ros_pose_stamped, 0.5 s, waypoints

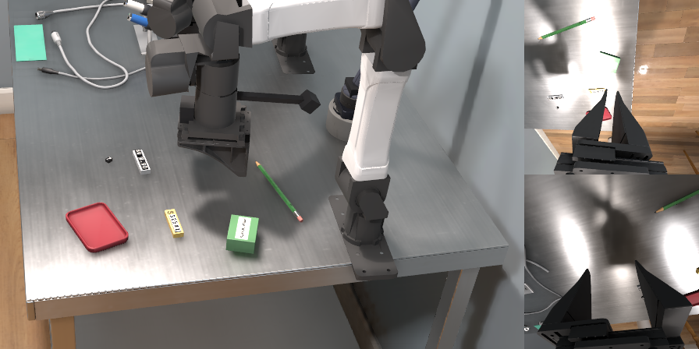R 268 2 102, -3 0 -100, -5 100 0, 75. L 276 323 165, -3 -7 -100, 18 98 -7, 15. Camera 492 1324 939, -19 -77 -61, -98 17 9
right_pose: {position: {x: 0.2685, y: 0.0015, z: 0.1024}, orientation: {x: 0.025, y: -1.000, z: 0.001, w: 0.014}}
right_gripper: {position: 0.0750}
left_pose: {position: {x: 0.2761, y: 0.3228, z: 0.1652}, orientation: {x: -0.092, y: -0.995, z: 0.037, w: 0.010}}
left_gripper: {position: 0.0150}

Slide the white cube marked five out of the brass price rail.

left_pose: {position: {x: 0.3114, y: 0.2989, z: 0.1471}, orientation: {x: -0.328, y: -0.938, z: 0.088, w: -0.075}}
